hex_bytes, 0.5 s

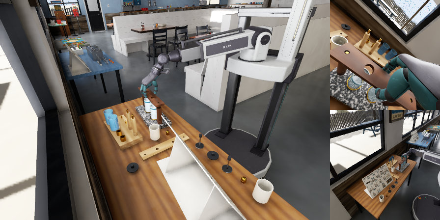R -117 504 998, -1 100 1, -89 -1 -46, 50, tips 15 13 122, 24 78 123, 7 79 123, -8 28 65, -17 31 56. Base. Camera 683, -2 53 85, 100 4 0

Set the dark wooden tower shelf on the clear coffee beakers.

80D8078D88008008009D67F672884C80F88080C80787B827800800800800800800800800800
